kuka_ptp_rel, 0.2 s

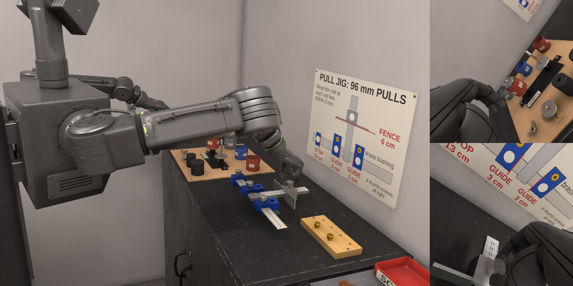R joints 103 25 -122 80 66 -67 99, 647 -174 90, 1 0 -100, 83 -55 1, 7, tips 9 26 103, 14 54 105, 5 38 52, -9 36 47, -18 35 43. L joints 99 90 -104 118 61 -37 18, 513 380 160, 32 12 -94, -90 36 -26, 53, tips 12 -6 104, 20 -72 105, 5 -72 106, -8 -34 56, -18 -33 50. Torso joints 768. Base. Camera -132 -866 561, 55 77 -33, 81 -58 2

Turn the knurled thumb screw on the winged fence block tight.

R: GRIP(7.6)
R: SET_thumb({thumb_x -6.1, thumb_y -9.3, thumb_z 2.0})
R: SET_index({index_x -0.1, index_y 8.7, index_z 2.3})
L: PTP_REL {A1 0.00, A2 -0.04, A3 0.00, A4 0.00, A5 -0.03, A6 -0.03, A7 0.05}
